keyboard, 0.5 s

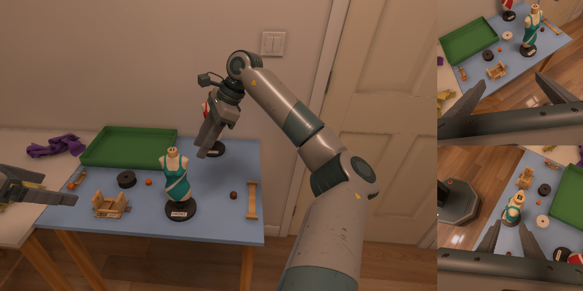R -56 451 584, -45 89 -9, -21 -1 98, 45. L -386 436 414, 33 79 52, 85 0 -53, 122. Base. Camera 719, 0 60 80, 100 1 0

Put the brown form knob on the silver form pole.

R> d67 f110 w35 i10 q26 l15
